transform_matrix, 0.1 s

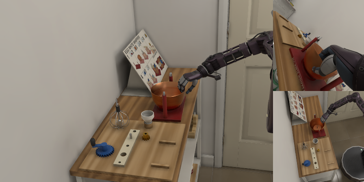R 509 -330 94, 39 27 -88, 59 66 46, 19, tips 13 23 104, 17 55 105, 3 55 105, -11 55 102, -23 57 92. Base. Camera 123 1002 806, 39 -80 -45, -91 -40 -9
matrix: -0.705 0.591 0.393 0.509 0.702 0.661 0.267 -0.330 -0.102 0.464 -0.880 0.094; gripper: 0.019; thumb: 0.013 0.023 0.104; index: 0.017 0.055 0.105; middle: 0.003 0.055 0.105; ring: -0.011 0.055 0.102; little: -0.023 0.057 0.092
base: 0.000 0.000 0.000

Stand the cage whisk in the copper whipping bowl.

matrix: -0.705 0.590 0.393 0.509 0.702 0.661 0.266 -0.330 -0.103 0.463 -0.880 0.130; middle: 0.004 0.055 0.105; ring: -0.011 0.056 0.102
